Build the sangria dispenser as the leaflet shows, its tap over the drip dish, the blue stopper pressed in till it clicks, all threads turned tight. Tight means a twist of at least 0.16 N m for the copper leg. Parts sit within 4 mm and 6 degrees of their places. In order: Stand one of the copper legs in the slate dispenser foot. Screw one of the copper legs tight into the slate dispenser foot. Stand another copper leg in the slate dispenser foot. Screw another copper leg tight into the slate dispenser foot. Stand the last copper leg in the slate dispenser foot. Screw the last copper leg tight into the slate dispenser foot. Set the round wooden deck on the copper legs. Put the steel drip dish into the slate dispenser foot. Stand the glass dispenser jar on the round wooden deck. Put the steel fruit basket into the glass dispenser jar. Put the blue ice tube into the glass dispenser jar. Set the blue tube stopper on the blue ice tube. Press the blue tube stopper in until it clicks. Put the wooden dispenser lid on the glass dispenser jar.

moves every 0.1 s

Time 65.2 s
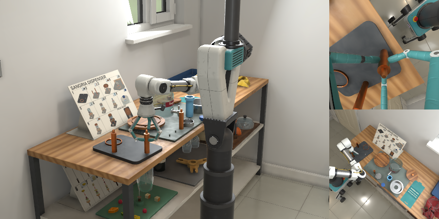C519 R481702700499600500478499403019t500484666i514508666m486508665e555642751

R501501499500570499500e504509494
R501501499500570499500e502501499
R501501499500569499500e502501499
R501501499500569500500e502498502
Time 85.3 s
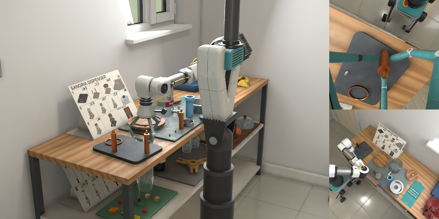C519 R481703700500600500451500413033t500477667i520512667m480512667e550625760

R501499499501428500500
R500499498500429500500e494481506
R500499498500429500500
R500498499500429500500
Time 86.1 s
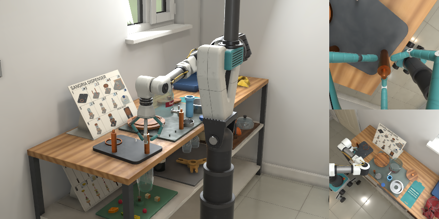C519 R481703700500600500590500457033t500477667i520512667m480512667e545615763

R500499499500442500500e495484503
R500499498500458500500
R500499498500475500500
hold
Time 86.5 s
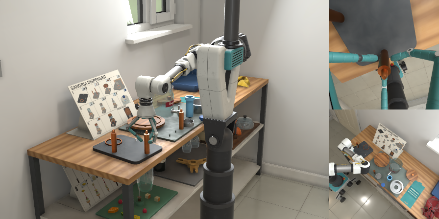C519 R481703700500600500600500507033t500477667i520512667m480512667e543610764

R501499499
hold
hold
Rt500503500i498499500m502499500
Rt500505500i496497500m504498500
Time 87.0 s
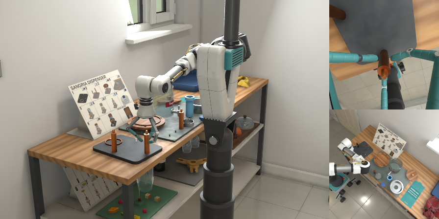C519 R481703700500600500599500513032t500478667i519512667m480512667e543610764

Rt500505500m504498500
Rt500505500i496498500m504497500
Rt500504500i496498500m504497500
Rt500501500i500500501m500499500
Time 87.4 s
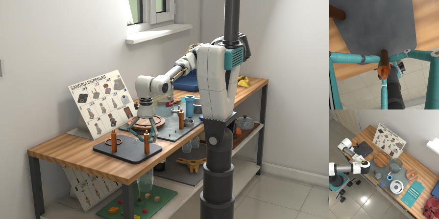C519 R481703700500600500599500513022t500483668i515509668m485509667e543610764

Rt500506496i493496496m507496496
Rt500513492i486492491m514492491
R501499498500504500500t500516489i482489488m518490488
R501498498501523500500i483490489m517490489
R501498498501545500500t500514492m517490490
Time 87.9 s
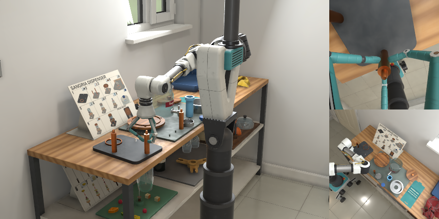C519 R481703700501600500600499500019t500485666i514508666m486509666e543611764

R501498499500561500500t500514492
R501498499500569501500
R501498499500571501500
R501498499501572501500
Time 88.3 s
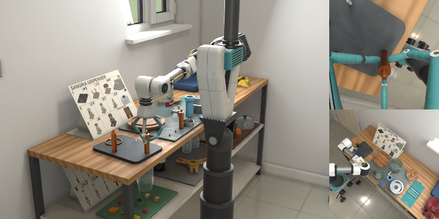C519 R481703700500600500572500431019t500485666i514508666m486509666e546616763

R500498499501572500500
R500498498501572500500e507513497
R500498498500571500500
R500498498501571501500
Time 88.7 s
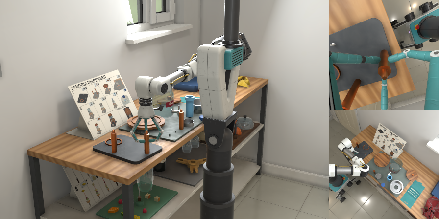C519 R481703700500600500498500400019t500485666i514508666m486509666e548621761

R500498499501571501500
R500498499501572500500
R500498499500572500500
R500498499500572500500e508515495
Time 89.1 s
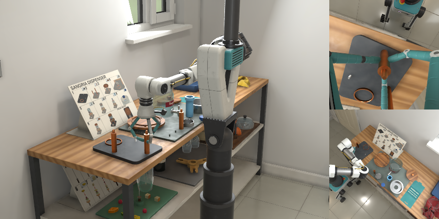C519 R481703700500600500426500433019t500485666i514508666m486509666e550627759

R500498499500572500500
R500498499500572500500
R500498499500571500500
R500498499501571500500
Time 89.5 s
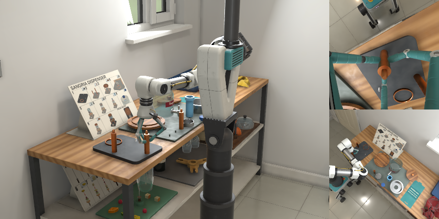C519 R481703700500600500400500508019t500485666i514508666m486509666e553633757

R500498499501571500500e506517491
R500498499500572500500
R500498499500572500500t500513493i482492489m516489490
R500498499500571500500
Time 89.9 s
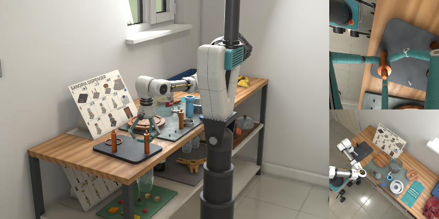C519 R481703700500600500437500578020t500485666i516506666m488511666e555639753

R500498499500563500500
R500498498500552500500i479495489m513486490e505513491
R499498498500534500500i477497489m511484490
Ri477500489
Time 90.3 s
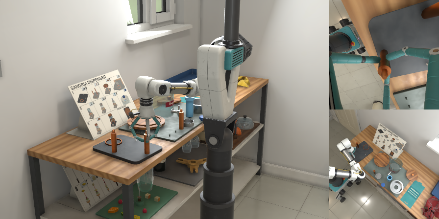C519 R481703700500600500487500599021t500485666i517501666m490514666e556645750

Ri477502489m509481490
Rt500512493i477503489m508480490
Rt500511494i478504490m508479490
Ri478505490m507478490
Rt500506497i490499495m506492495
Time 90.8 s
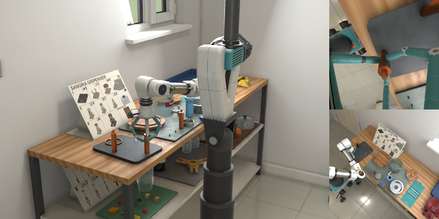C519 R481703700500600501489499599020t500485666i517502666m488512667e556645749

Rt500499500i500499500m502502500
Ri501500500m502503500
Rt500498500i501501500m500503500
Rt500498500i502502500m499502500
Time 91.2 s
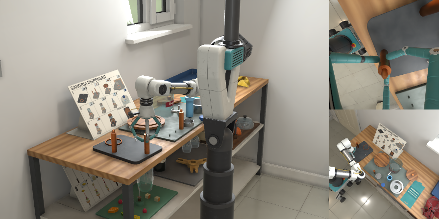C519 R481703700500600500490499600023t500483667i518501667m488515667e556645750

Rt500498500i502502500m498502500
Rt500492500i506507500m492502500
Rt500491500i505509500m490500500
Rt500494501i503508501m492498501
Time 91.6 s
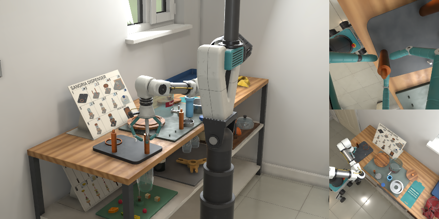C519 R481703700500600500490500600038t500474667i524509667m481516667e556645750

hold
R501494499i500502500
R501484499m499499500e497492506
R501469500500499500500e492476516
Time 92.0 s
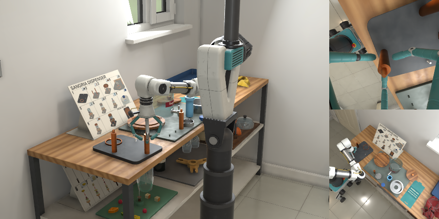C519 R481702700500600500490500600042t500473668i524513667m477514668e556644750

R502454503500496500500e488457526
R508451513500485499500e499450532
R517461529500468499500e519451532
R525476542500452499500e540456530
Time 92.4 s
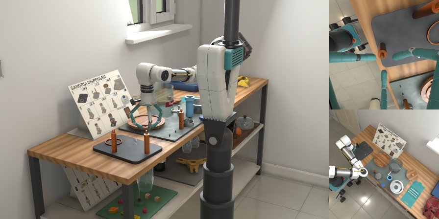C519 R483688704500600501476499597042t500473668i524513667m476514668e554631759

R529488551500443499500
R530495554500440500500
R530498555500439499500
R530499555500438500500
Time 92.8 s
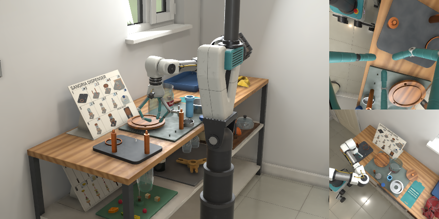C519 R492685722500600500421500562042t500473668i524513667m476514668e572618767

R530499554500438500500
R531499554500438500500
R531499554500438500500
R531499555501438499500
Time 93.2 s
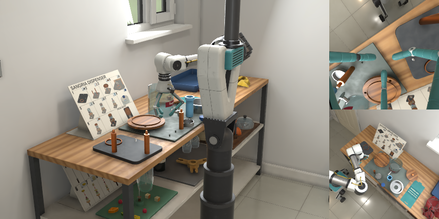C519 R502685741500600500400500496042t500473668i524513667m476514668e589606769

R530499555501438500500
R530499554501438500500
R530499555501438500500
R530499554501438500500
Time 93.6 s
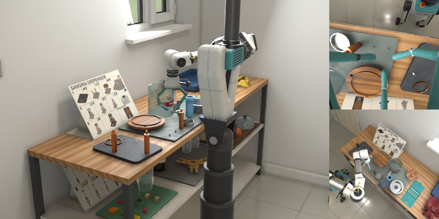C519 R512685759500600500427500432042t500473668i524513667m476514668e602597767

R530499554501439500500
R527499548500445500500
R523499540501455500500
R515499526501468500500
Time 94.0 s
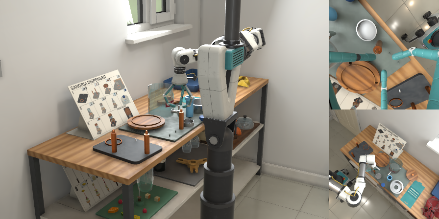C519 R521686776500600499482499402042t500473668i524513667m476514668e610590765

R509498514
hold
hold
hold
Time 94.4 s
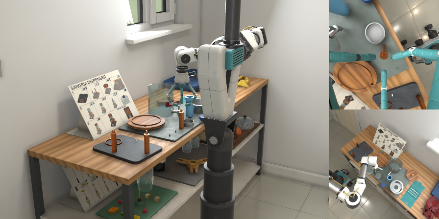C519 R523685780500600500497500400042t500473668i524513667m476514668e611589765

hold
R500509498
R500520498
R500532498
R500538499
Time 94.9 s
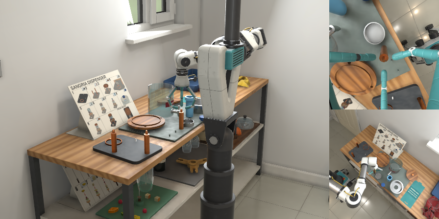C519 R523691780500600500497500400042t500473668i524513667m476514668e610591765

R500538499
R500532499
R500520498
R500509498500500500500
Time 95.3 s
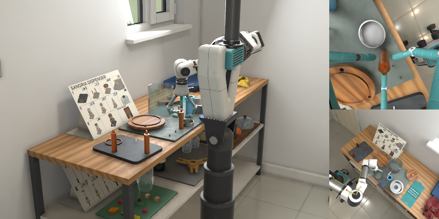C519 R523702780500600500497500400042t500473668i524513667m476514668e607595766

hold
hold
hold
Rt500503500i498499500m503499500
Rt500509500i493496500m508496500
